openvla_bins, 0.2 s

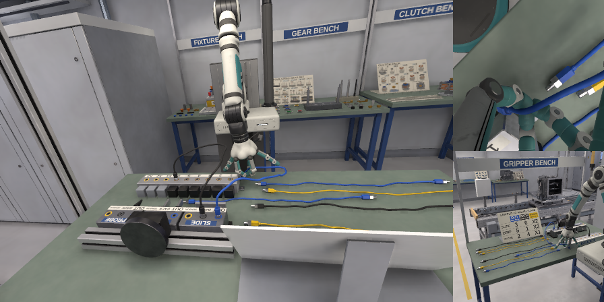R 92 92 828, 24 89 38, -24 43 -87, 0, tips 0 -7 135, 112 -36 129, 6 5 137, -6 5 137, -110 -36 132. Base. Camera 473, -11 -91 -41

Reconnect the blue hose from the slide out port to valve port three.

145 132 144 134 134 152 0 128 128 125 127 128 129 127 127 126 129 127 126 129 128 129 128 128 128
